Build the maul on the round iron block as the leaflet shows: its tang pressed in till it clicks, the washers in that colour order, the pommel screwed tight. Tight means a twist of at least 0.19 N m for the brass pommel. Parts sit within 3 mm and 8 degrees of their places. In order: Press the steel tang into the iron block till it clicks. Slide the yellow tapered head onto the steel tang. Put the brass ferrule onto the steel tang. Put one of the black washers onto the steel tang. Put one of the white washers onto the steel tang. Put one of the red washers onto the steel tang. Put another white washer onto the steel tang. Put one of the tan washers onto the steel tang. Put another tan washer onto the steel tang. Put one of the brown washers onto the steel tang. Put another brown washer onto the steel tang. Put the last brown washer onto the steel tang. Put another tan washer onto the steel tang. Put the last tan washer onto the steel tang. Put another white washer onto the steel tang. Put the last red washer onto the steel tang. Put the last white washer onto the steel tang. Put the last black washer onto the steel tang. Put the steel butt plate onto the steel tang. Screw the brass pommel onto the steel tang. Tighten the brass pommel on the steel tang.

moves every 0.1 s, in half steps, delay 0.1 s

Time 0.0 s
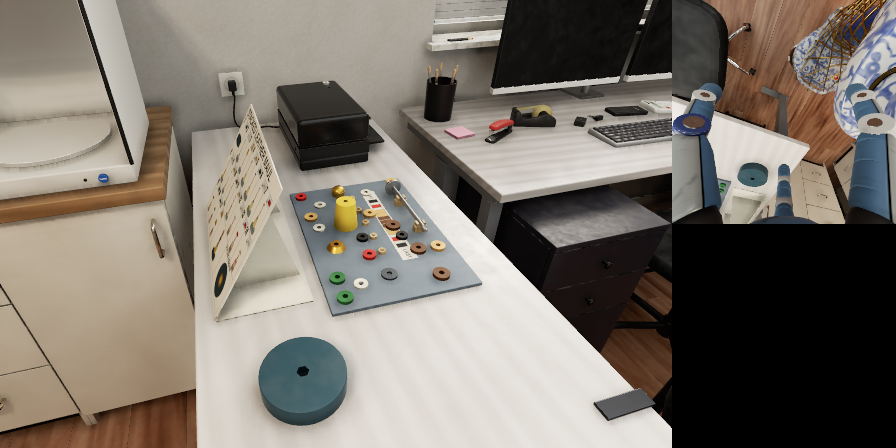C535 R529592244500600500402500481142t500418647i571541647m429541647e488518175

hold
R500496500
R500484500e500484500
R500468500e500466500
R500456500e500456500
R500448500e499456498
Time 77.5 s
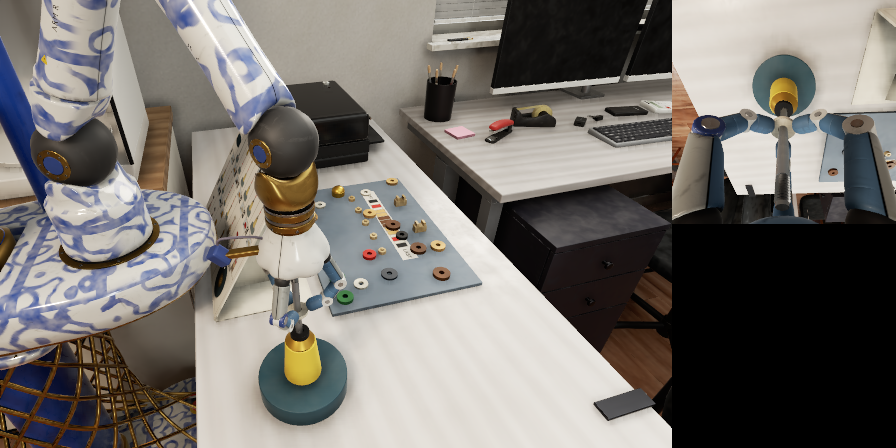C535 R486611352500600500529500596023t500480633i517509632m483509632e437492387

hold
hold
Rt500502499i498499499m501499499
Rt500499500i500499500m500500501
Ri501500500m499501500
Rt500498500i502501500m498501500
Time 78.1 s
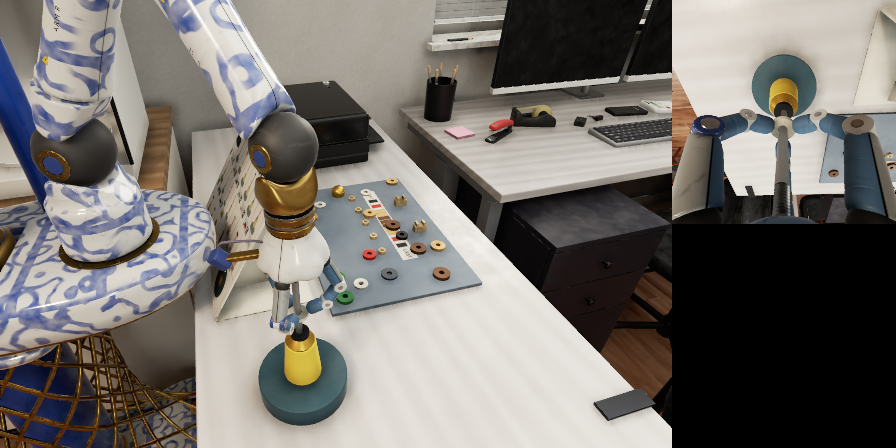C535 R486612352500600500529500596024t500479633i517509632m483509632e437492387

Rt500497500i502502500m497502500
Rt500494500i505504500m494504500
hold
hold
hold
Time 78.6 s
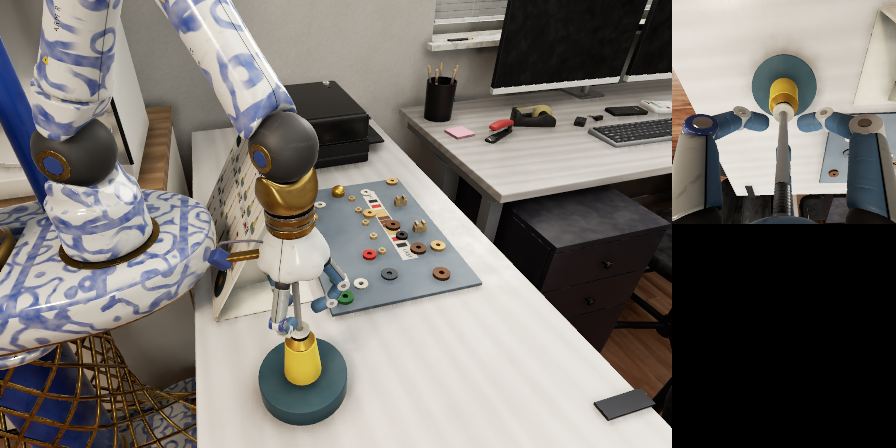C535 R486612352500600500529500596036t500473633i522512632m477512632e437492387

hold
R500488500
R500466500
R500440500
R498416499
R502402506
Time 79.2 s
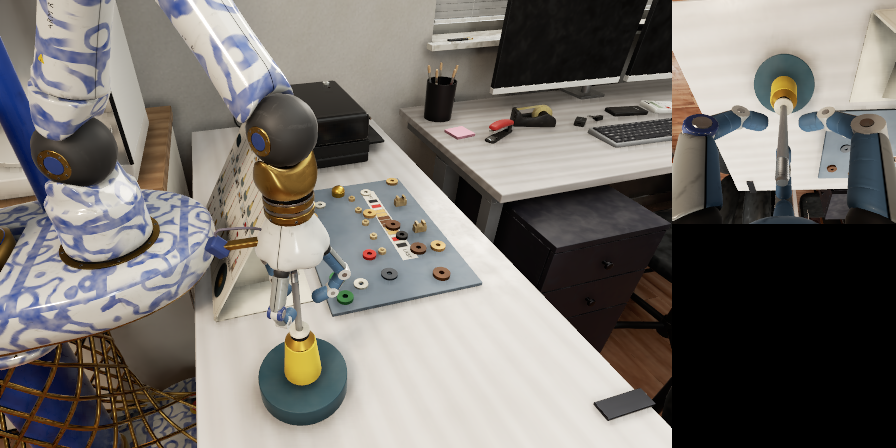C535 R486603352500600500529500596038t500473633i523513632m477513632e430489388

R508400523
R517430549500494500500
R528476577500488500500
R535514596501484502500
R536530600502484501500
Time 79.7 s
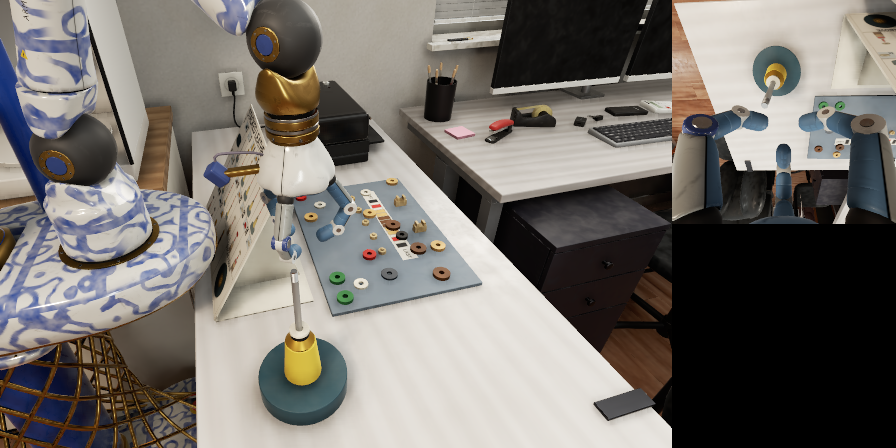C535 R489586361501600499525500597038t500473633i523513632m477513632e421486391

R534536601502484499500
R532536601502484499500
R529536602502484499500
R526538601501484498500
R522538602501484498500
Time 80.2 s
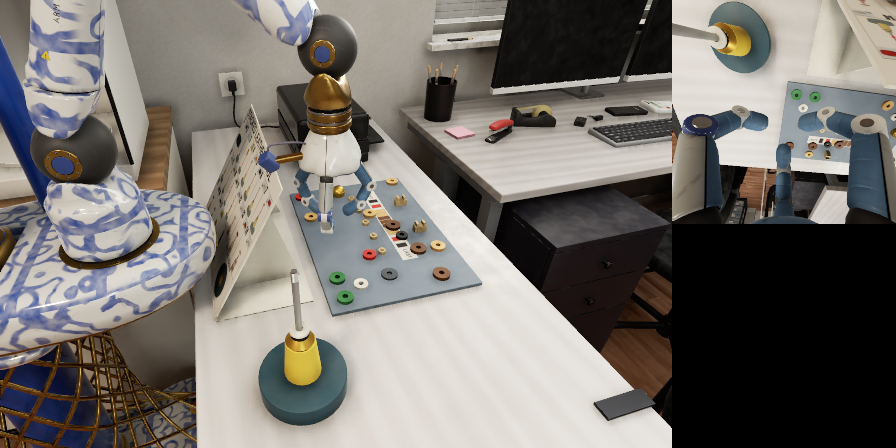C535 R498595388500600500511500599038t500473633i523513632m477513632e429488397

R517538603500484500500
R513540604500484500500
R510542603501484498500e530518544
R504542602501482498500
R500542603502482499500
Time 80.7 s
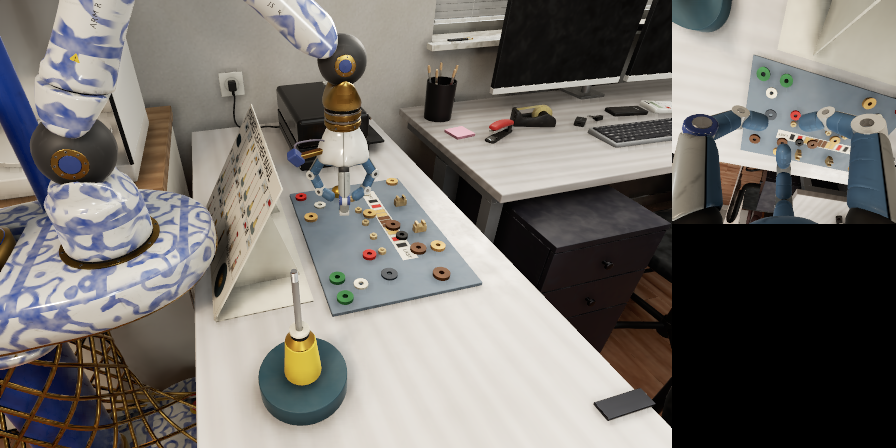C535 R502606415500600499496501600038t500473633i523513632m477513632e437493406

R494542603502482499500
R489542602502482499500
R483542602502482499500
R479544601502482499500
R472544598501482498500
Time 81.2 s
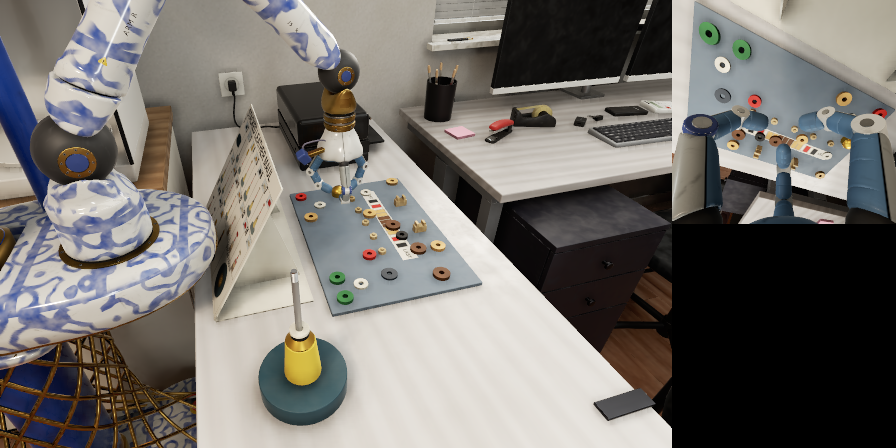C535 R499618445500600500478500598038t500473633i523513632m477513632e445501421

R465544596501482498500
R460542593502482499500
R456544592502482499500e496530557
R451544589500482500500e490532558
R446542586500482500500e488532557
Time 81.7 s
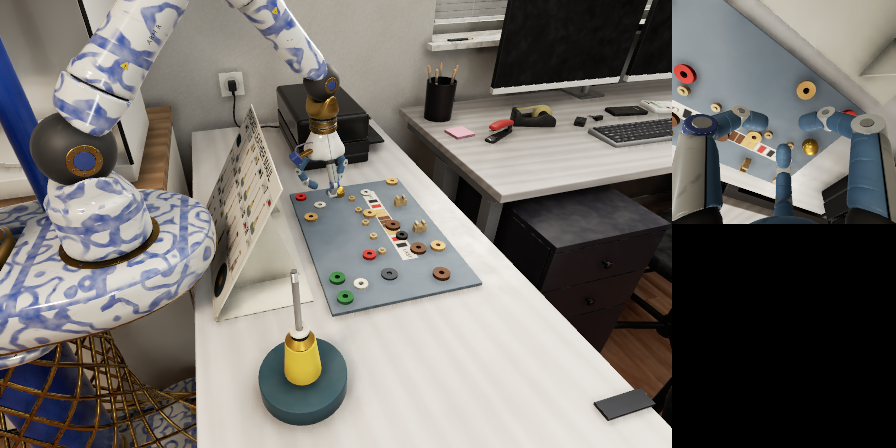C535 R491629467500600500464500593038t500473633i523513632m477513632e445507433

R445542583502482499500
R444540579502482499500
R452534568502486499500
R464524551502490499500
R479514530502494499500
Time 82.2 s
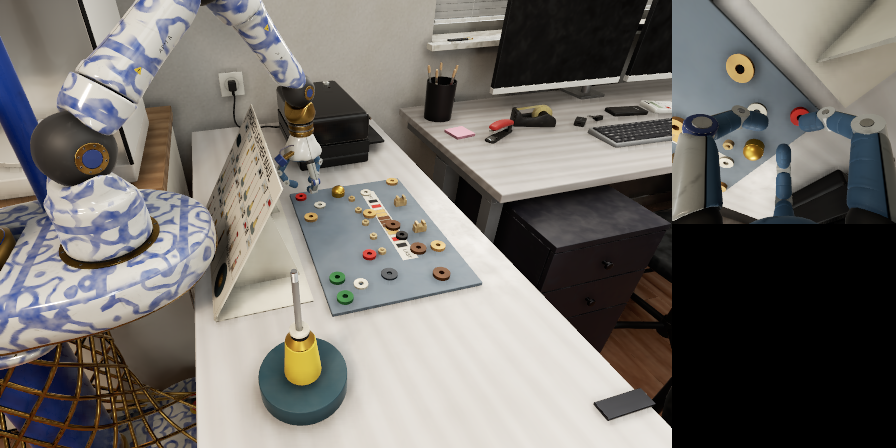C535 R476641490500600500449501586038t500473633i523513632m477513632e441516448

R491506513
hold
hold
hold
hold
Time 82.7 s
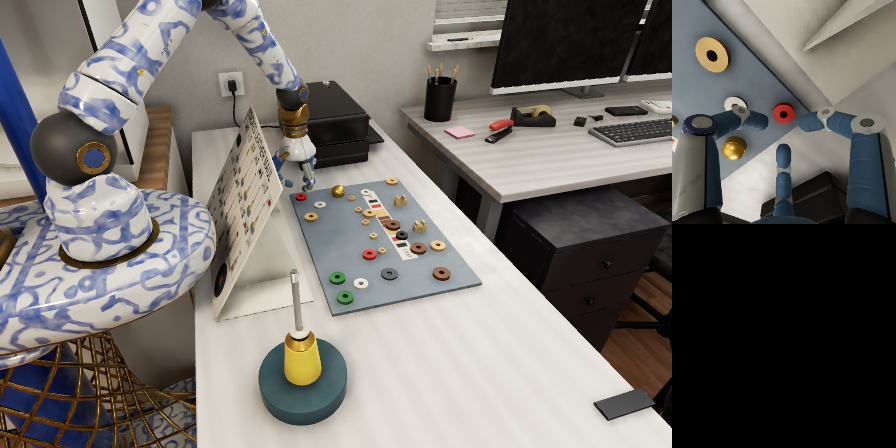C535 R474642492501600500448500585038t500473633i523513632m477513632e441517449

R499514496
R499528496
R499532496499498502500
R499530498
R499526498
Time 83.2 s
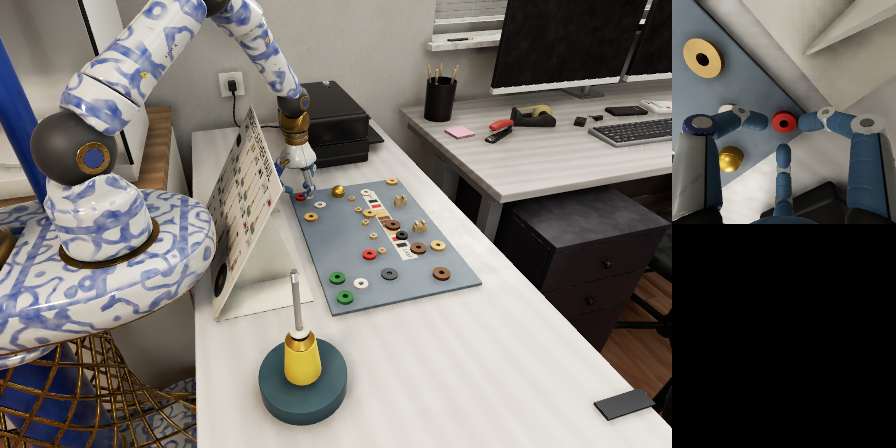C535 R474648492500600500447500585038t500473633i523513632m477513632e443521451

R498522499
R500512500
R500504500
hold
hold
Rt500506500i496498500m504498500
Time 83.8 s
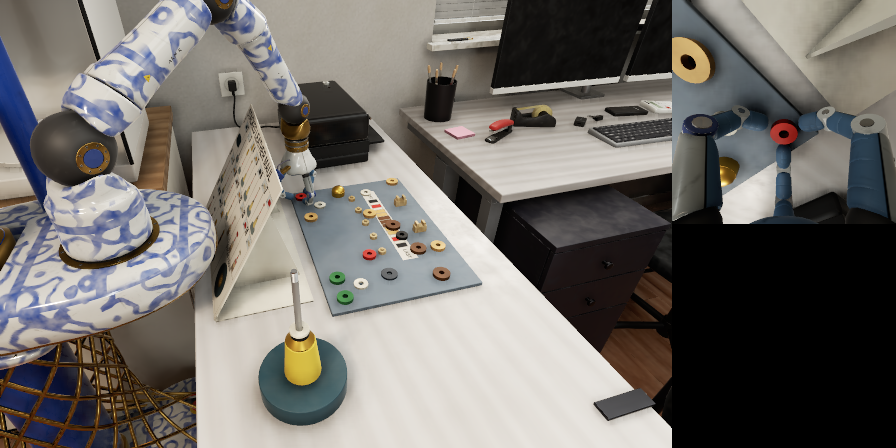C535 R474651492500600500447500585038t500473633i523513632m477513632e444523452

hold
Rt500505500m504498500
Rt500503500i496498500m504498500
Rt500503500m504498500
Rt500503500i499499500m500500501
Rt500500499i498499499m502499499
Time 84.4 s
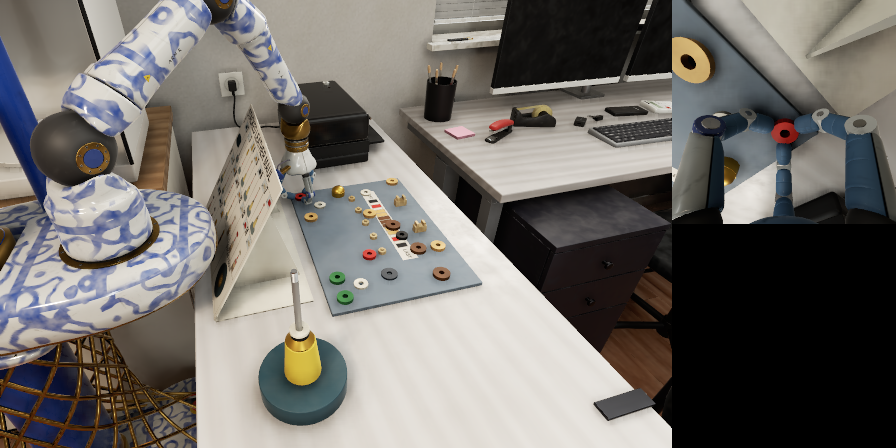C535 R474651492500600500447500585026t500480633i518511633m481511633e444523452

Rt500501498i496497497m505497497
R500488500
R500468500t500503498i495497497m505497497
R506442492500502500500
R516420483500504500500i495498499
R532412471500508500500t500503499
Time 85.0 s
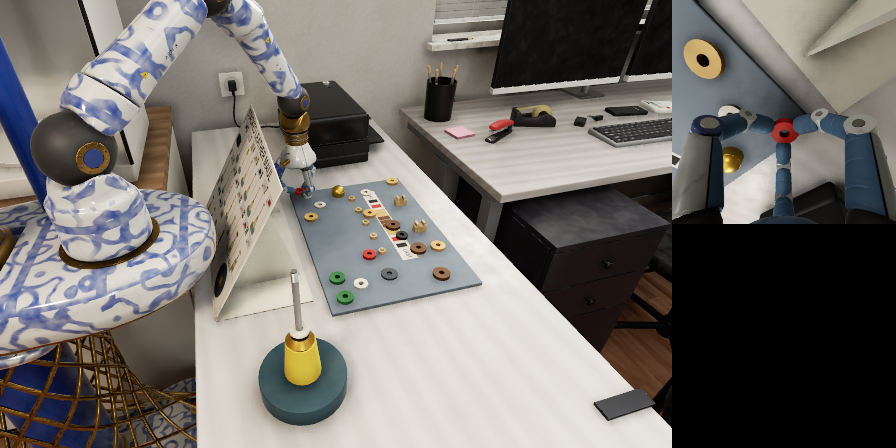C535 R474645491500600500447500585025t500479632i518509632m482510632e442518449

R545416457500512500500i495498498e490452455
R555420449500516500500
R558422446498518501500
R560424443498518501500
R557426440500518500500
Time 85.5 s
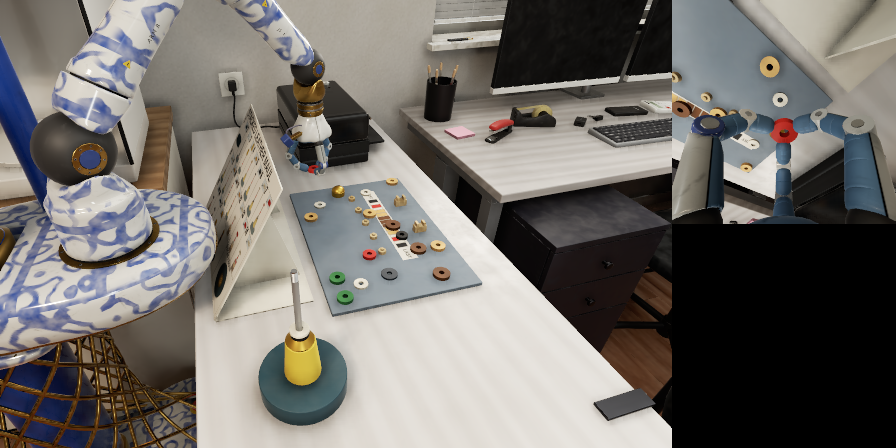C535 R486623480500600500457500590024t500480632i518510633m482510632e441506437

R551428433500518500500
R545430426498518501500
R540434422498518501500
R535436419498520501500
R529440412500520500500
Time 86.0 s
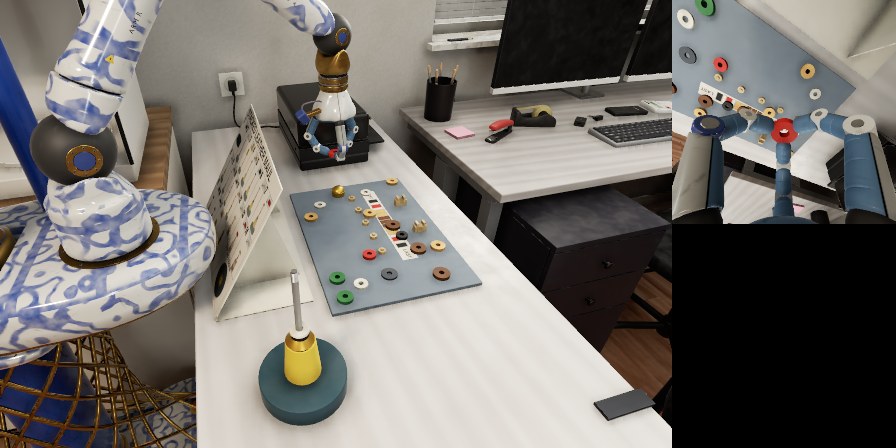C535 R500602460500600501474500597024t500480632i518510633m482510632e438497422

R521444408500520500500
R514450403498520501500
R505456400498520501500
R498464397498520501500
R491468395498520501500
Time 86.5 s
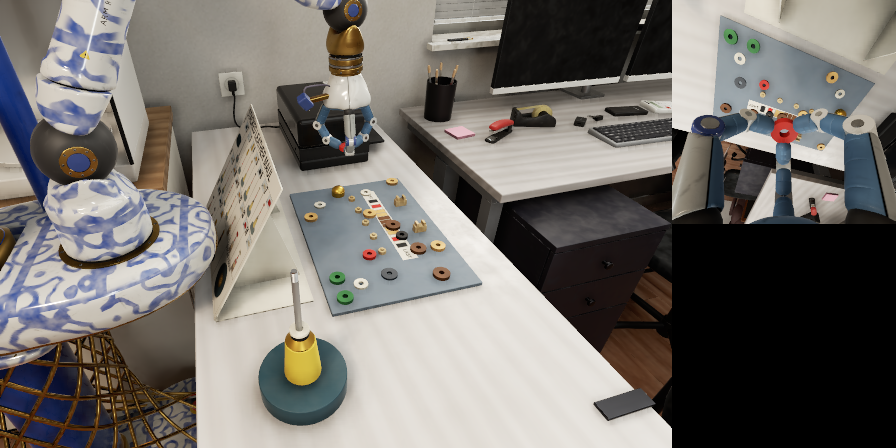C535 R504589435501600501493499600024t500480632i518510633m482510632e432490409

R485474394499520502500
R479478394501520502500
R472484394500518500500
R466490395498518501500
R461496399498516501500
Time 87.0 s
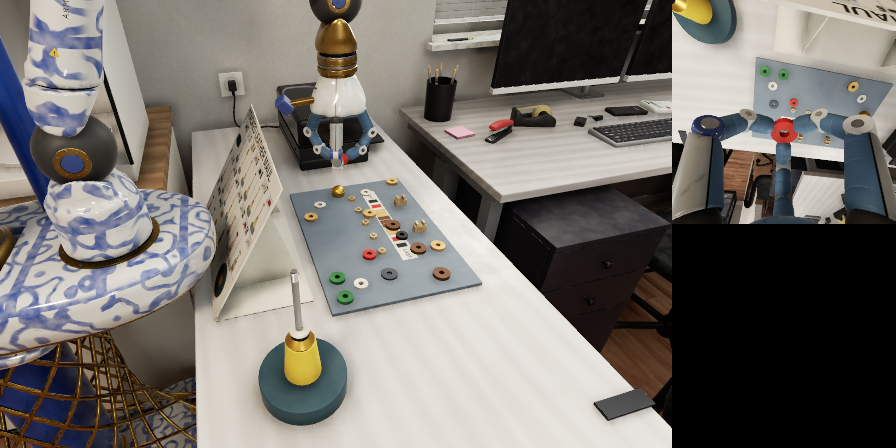C535 R498583407501600501510499599024t500480632i518510633m482510632e422486400

R459500399498516501500
R457502398498516501500
R459502397499518502500
R465502397499516502500i494498496m504498498
R473502395499512502500
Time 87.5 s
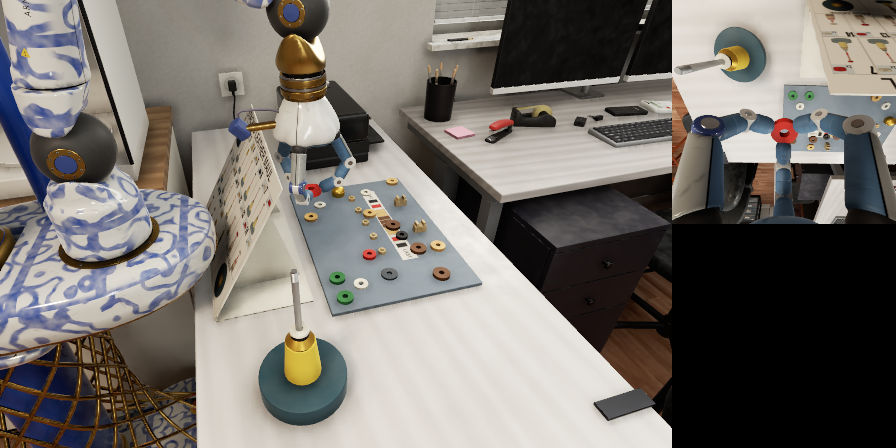C535 R488583380501600501525499597024t500480632i518510633m482510632e414484393

R481502395
R490502397498502501500
R498500412
R502500435
R503500462
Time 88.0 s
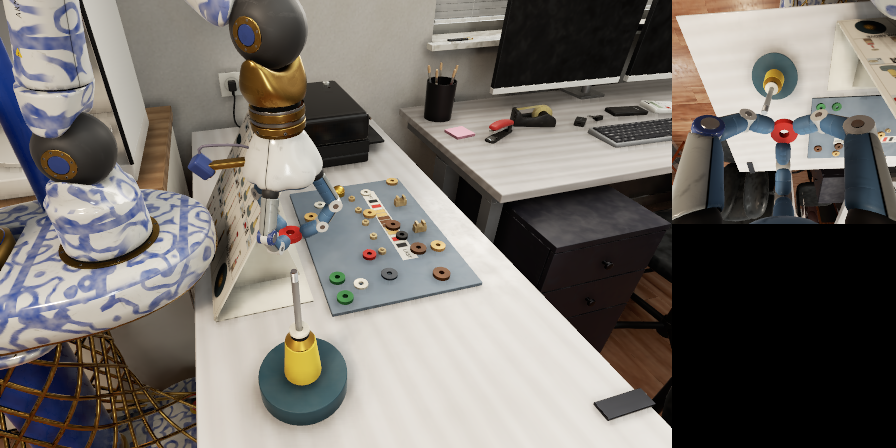C535 R484583357500600501529499596024t500480632i517510632m482509632e418485391

R502500483i496497498m505498498
hold
hold
hold
R502516501
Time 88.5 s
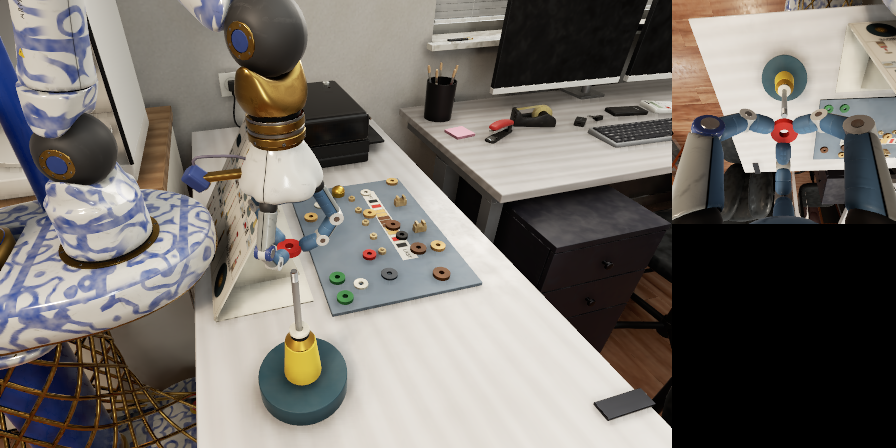C535 R485583351500600500529500596024t500480632i517509632m482509632e421486390

R504534501
R504540501
R502534501
R500526500
R500526500
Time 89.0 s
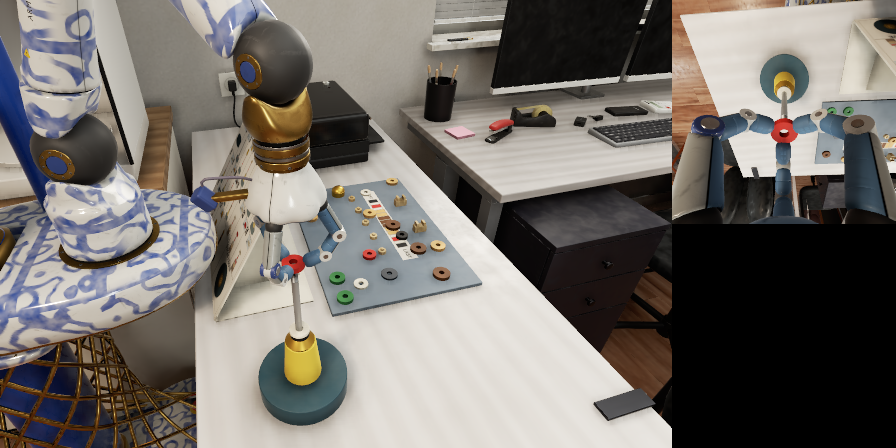C535 R485591352500600500529500596024t500480632i517509632m482509632e426487390

R500540500
R501556502e536514503
R500568500
R500568500
R500554500
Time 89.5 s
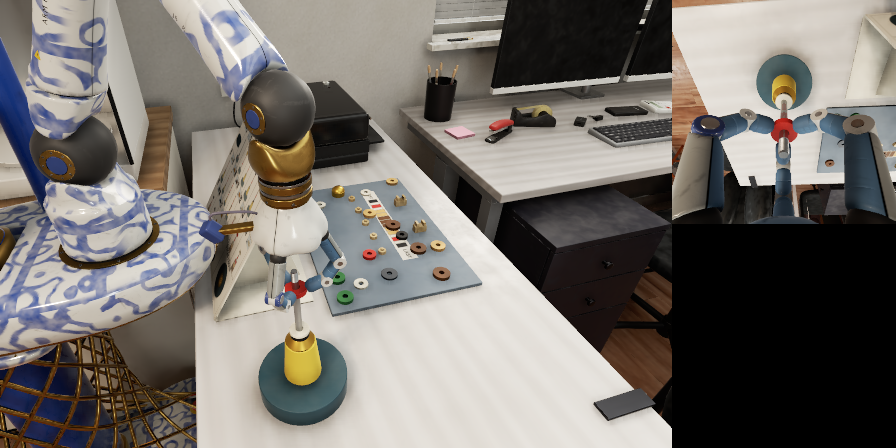C535 R486605351500600500529500596024t500480632i517509632m482509632e435491389

R500536500
R500516500
hold
hold
Rt500502500i496498498m504498498
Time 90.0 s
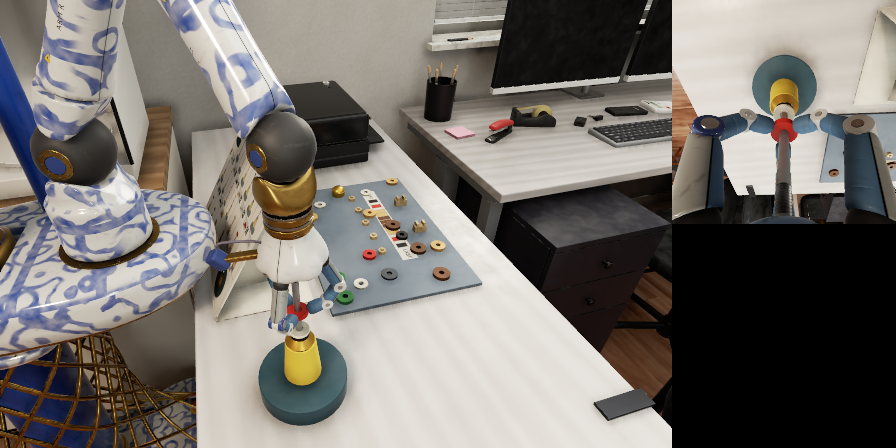C535 R486611351500600500529500596024t500480632i517509632m482509632e438492389

Rt500501500i499499499m501499499
Rt500499500i501500500m499500500
Rt500499499i501501500m499501500
Rt500498499i501501500m498501500
Rt500498500i502501500m498502500
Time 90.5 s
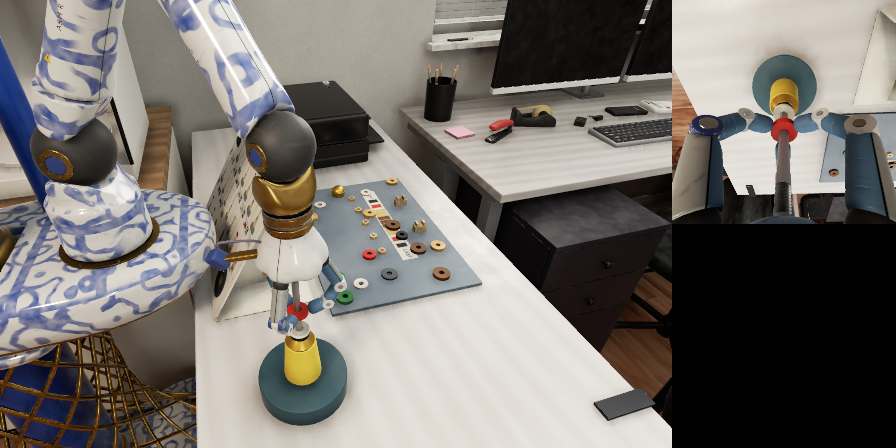C535 R486611352500600500529500596027t500478633i519510632m481510633e438492389

Rt500496500i504503500m496503500
hold
hold
hold
R500496500
R500478500
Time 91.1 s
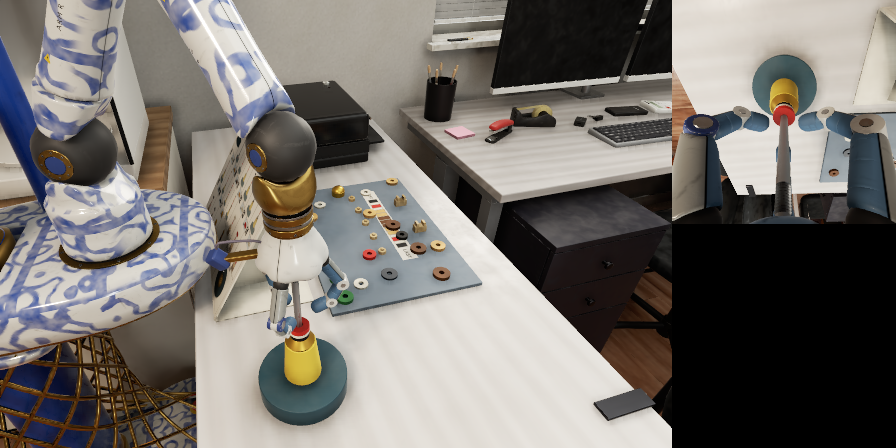C535 R486611352500600500529500596037t500474632i523513632m477513633e438492389

R500454500
R500426500
R501406502
R506400515
R513412534
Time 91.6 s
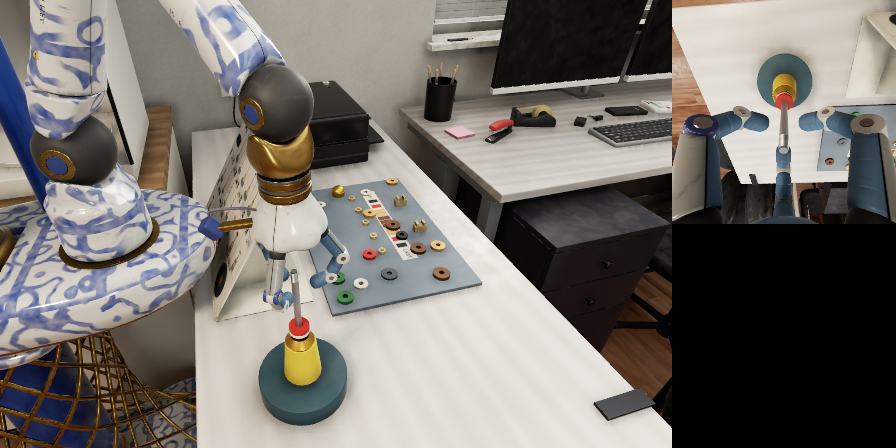C535 R486594352501600500529500596037t500474632i523513632m476513633e425487390

R527456563501496502500
R539500587501492502500
R544528598502490501500
R545536600502490499500
R542536599502492499500
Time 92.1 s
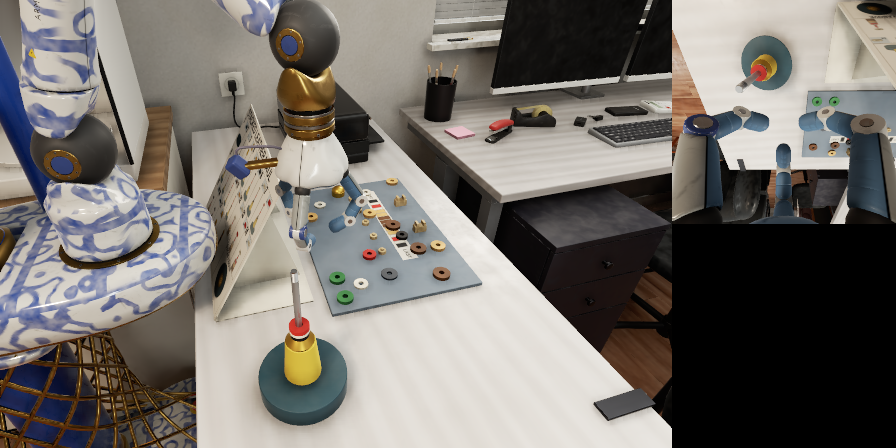C535 R494589372500600500524500597037t500474632i523513632m476513633e427487395

R540536599500492500500
R538538600501492498500
R536538600501492498500e537518540
R534538601502492499500
R533538601502490499500
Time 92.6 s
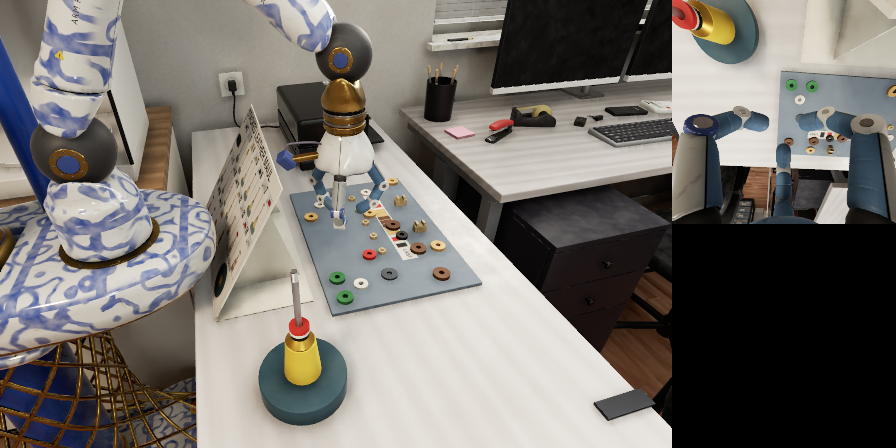C535 R504599398500600500517500599037t500474632i523513632m476513633e437492405

R532540599501490498500
R530538600501492498500
R527540603502492499500
R525540603502492499500
R522540602499490498500
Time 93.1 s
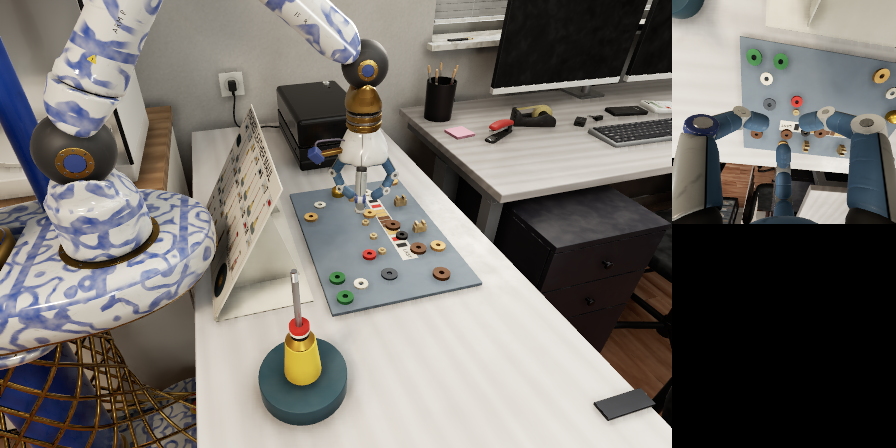C535 R511609422500600500510500600037t500474632i523513632m476513633e445498414

R520540602499490498500
R518542601501492498500
R518542601502492499500e523548556
R514542602502490499500
R511544605501490498500
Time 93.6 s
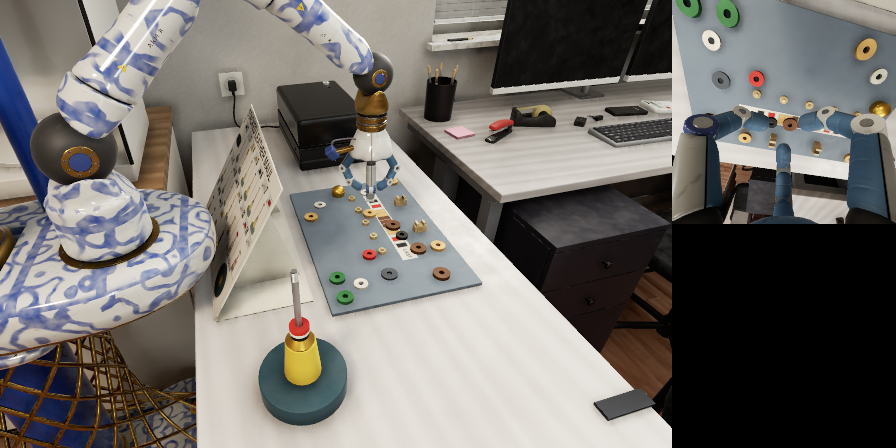C535 R517621451499600500501500600037t500474632i523513632m476513633e454513431

R508544603501490498500
R508542603501490498500
R504544602502490499500
R502544603502492499500
R501542599501492498500
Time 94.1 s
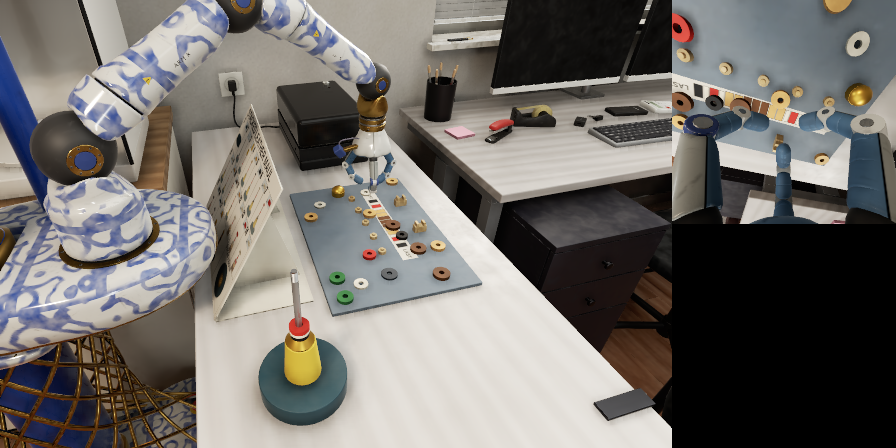C535 R518632476500600499493500600037t500474632i523513632m476513633e457526442

R499540593501492498500
R500532572502492499500
R500522549
R502510522501498498500
hold
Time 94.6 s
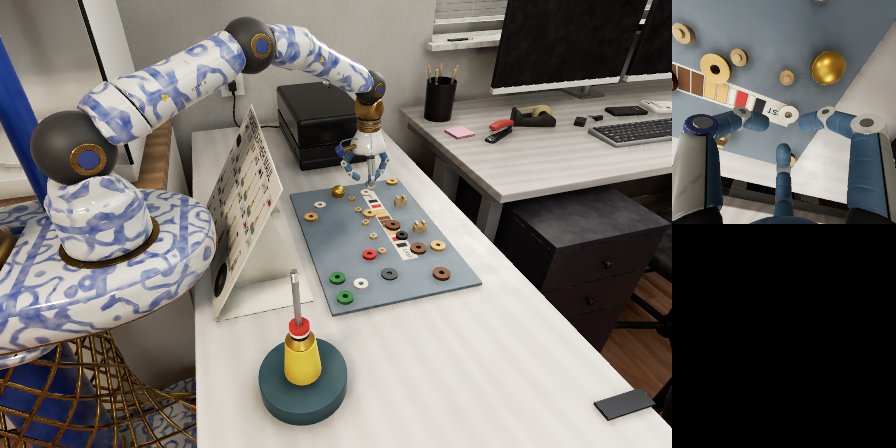C535 R518642498499600500486500599037t500474632i523513632m476513633e459546452

hold
R502498499
hold
R500502500
R498514499
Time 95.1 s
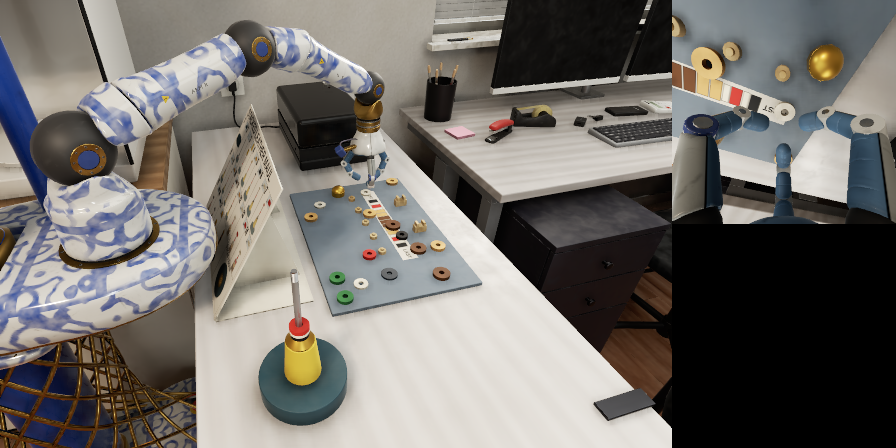C535 R518642498500600500486500599037t500474632i523513632m476513633e459545452

R496526499
R496532499501498502500
R498532499
R500526500
R498522501
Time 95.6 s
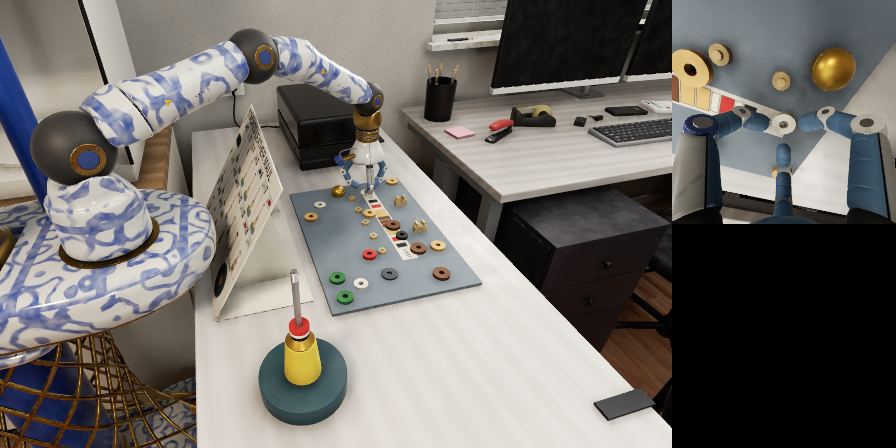C535 R517649498500600500485500599037t500474632i523513632m476513633e460549452

R498514501
hold
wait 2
Rt500506500i496498500m505498500
hold
Rt500505500i496498500m505498500
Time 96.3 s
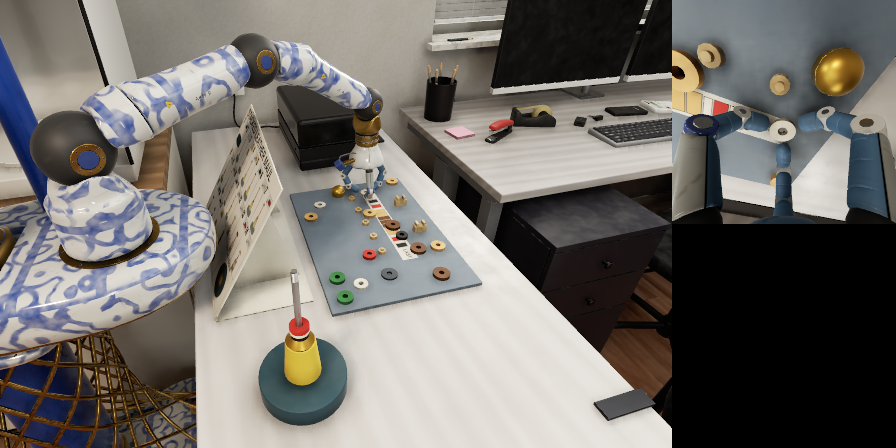C535 R517651498500600500485500599035t500475633i522513632m477513633e460551452

Rt500503500i496498500m505497500
Rt500502500i496498500m504497500
Rt500498500i496498500m500499500
Rt500499500i499500500m501499499
Rt500502498i497499498m504498497
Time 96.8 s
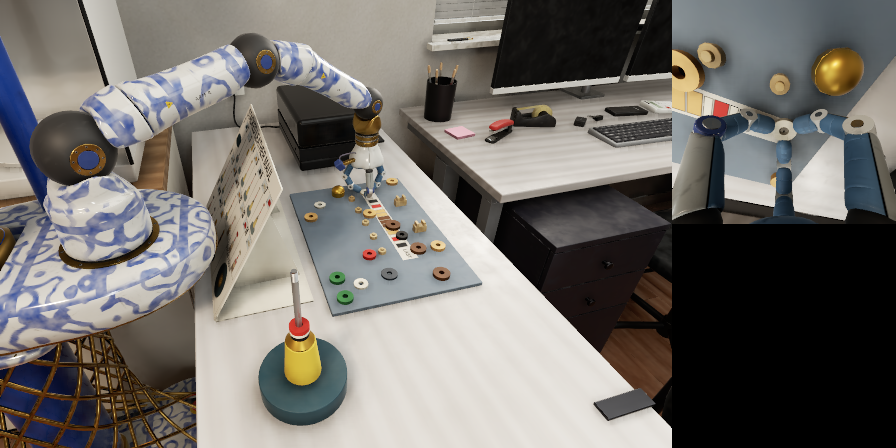C535 R517651498500600500485500599024t500480633i517510633m483510633e460551452

Ri497498497m506497497
Rt500502499i497499498m504498498
R499488498
R499468498
R497444488
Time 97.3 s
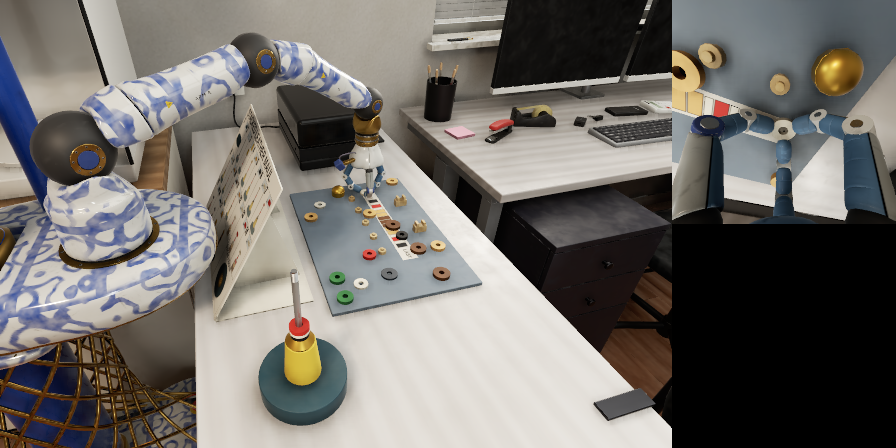C535 R517650498500600500485500599023t500480632i516509632m483509632e460550452

R492426469500502500500e480424487
R487424441500506500500
R481438418500510500500t500502499i497498498
R477450405499512502500t500503499m504498498
R478454398499512502500i496498498m504497498
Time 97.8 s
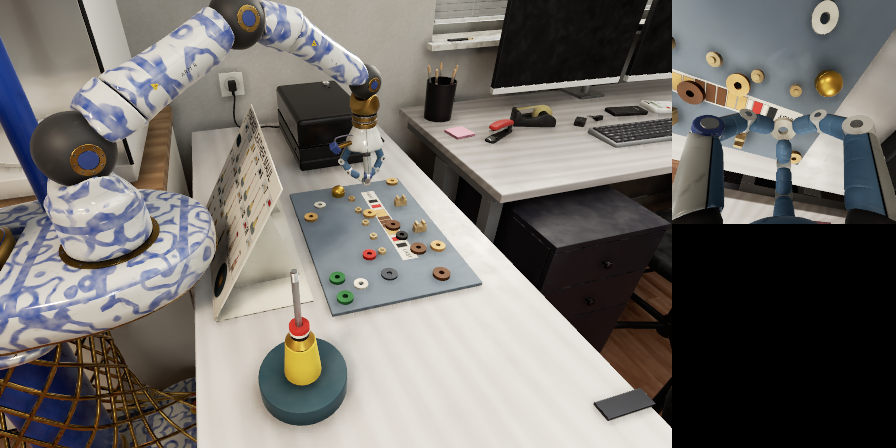C535 R515634487501600501489499599023t500480632i516509632m483509632e455530447

R478454398498510501500
R477456396498510501500t500503498
R478456398499512502500
R478456398499512502500
R478456398499512502500
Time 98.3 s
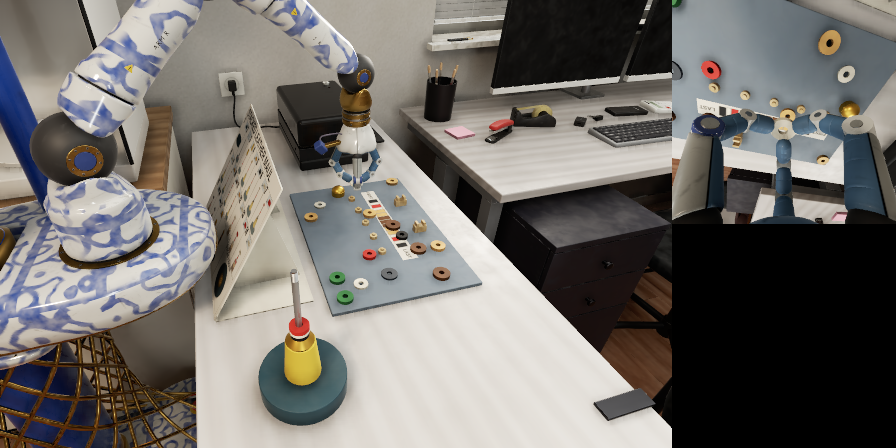C535 R509621459501600501500499600023t500480632i516509632m483509633e448507429

R476456399499510502500e465452453
R478456398498510501500e463456454
R476456399498510501500
R478456398497512503500
R478458398499512502500
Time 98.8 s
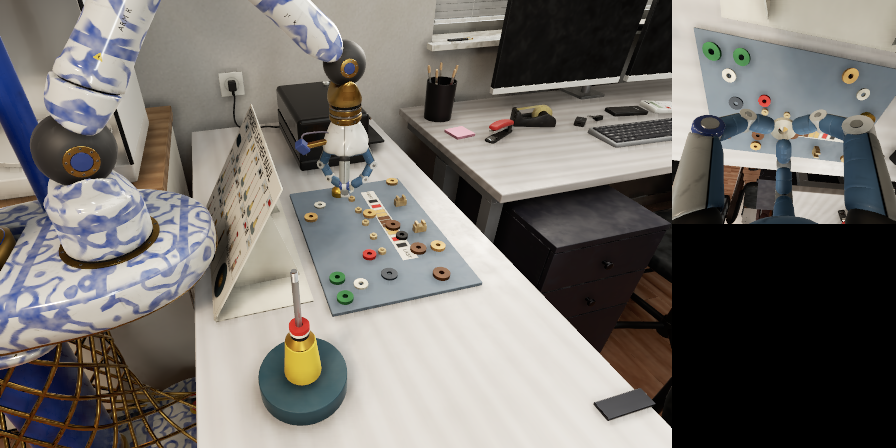C535 R503610435501600501509499600023t500480632i516509632m483509633e440497418

R478458400498510501500
R478456398498510501500
R478456400499512502500
R480456400499512502500
R480456398498512501500
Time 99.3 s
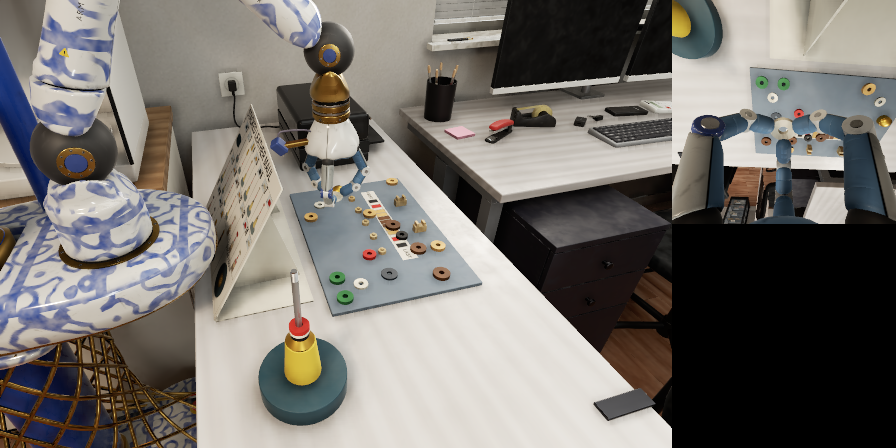C535 R497599409501600501519499598023t500480632i516509632m483509633e429489405

R478456398498512501500
R478456398499512502500
R478460398499514502500
R478464398498514501500
R477470394
